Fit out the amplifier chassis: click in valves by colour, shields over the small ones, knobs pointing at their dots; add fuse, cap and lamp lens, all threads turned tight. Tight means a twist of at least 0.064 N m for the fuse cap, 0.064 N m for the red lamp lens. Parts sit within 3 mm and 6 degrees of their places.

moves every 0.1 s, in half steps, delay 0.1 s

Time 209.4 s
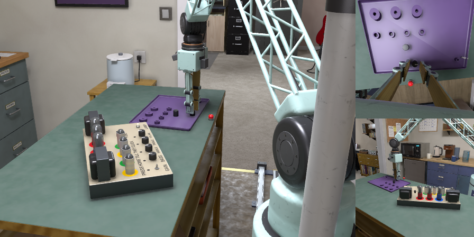C522 R516640635500600500547500588037e539482545

R500510500
hold
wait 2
R500500500500500500463
hold
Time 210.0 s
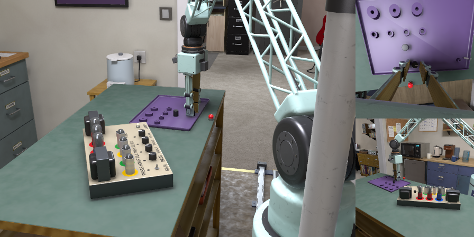C522 R516642635500600500547500588037e538483546

hold
hold
hold
hold
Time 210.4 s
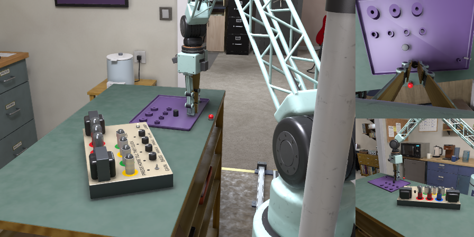C522 R516642635500600500547500588022e538483546

hold
hold
R500486500500496500500
R498470499500492500500
R498450495500484500500
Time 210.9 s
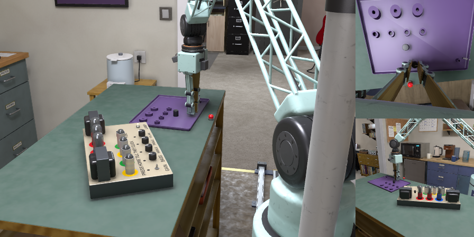C522 R516640635500600500546500589022e538482546

R497440486500476500500
R492438462500470500500
R487446441498464499500
R484458427498462499500
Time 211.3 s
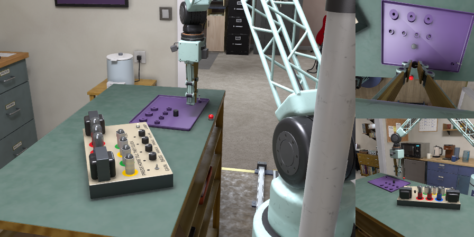C522 R514628629500600501527499596022e539474538

R483470420496464498500
R481478414496464498500
R481482414496462498500
R481486414496462500500
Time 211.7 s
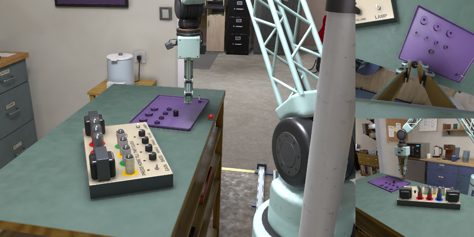C522 R510621611500600502499498600022e538463525

R483490415496464500500
R481492413496464500500
R481492413496464500500
R481492414496464498500
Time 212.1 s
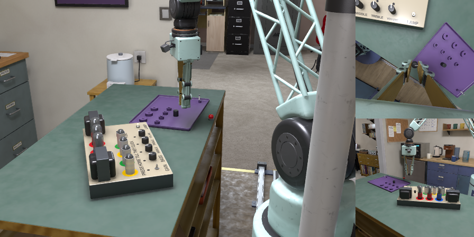C522 R506619592500600502470498596022e537454513

R481494413496462498500
R481496413496462500500
R481496413496464500500
R481498414496464500500
